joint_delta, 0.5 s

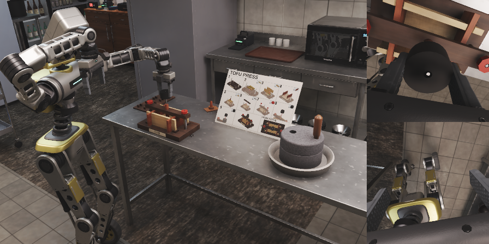R joints 150 42 -108 111 -41 98 -115, 303 -157 1260, 0 0 -100, 0 -100 0, 110. L joints 89 59 -79 104 -88 100 -62, 435 282 1056, 0 0 -100, 95 -30 0, 54. Torso joints 459. Base. Camera 1059 -1357 1760, -28 85 -45, 96 28 -6

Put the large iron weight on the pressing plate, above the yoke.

R500501500501500500500500 L487503496505490486501490 B500500500
